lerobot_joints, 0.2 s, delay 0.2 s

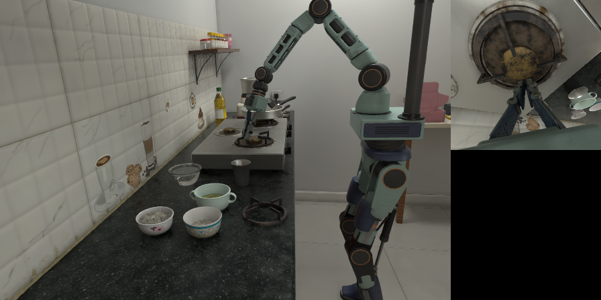R joints 22 34 22 111 17 22 -65, 564 52 138, 28 30 -91, -72 70 1, 7. Torso joints 444. Base. Camera 334 1425 501, 23 -93 -29, -97 -22 -6
{"j1.pos": 21.6, "j2.pos": 34.3, "j3.pos": 22.0, "j4.pos": 111.1, "j5.pos": 16.9, "j6.pos": 22.3, "j7.pos": -65.4, "grip.pos": 5, "t1.pos": 444.5, "forward.pos": 0.0, "left.pos": 0.0, "turn_left.pos": 0.0}

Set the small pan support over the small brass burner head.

{"j1.pos": 21.9, "j2.pos": 34.6, "j3.pos": 22.2, "j4.pos": 111.0, "j5.pos": 17.1, "j6.pos": 22.4, "j7.pos": -65.7, "grip.pos": 17, "t1.pos": 444.4, "forward.pos": 0.0, "left.pos": 0.1, "turn_left.pos": 0.0}
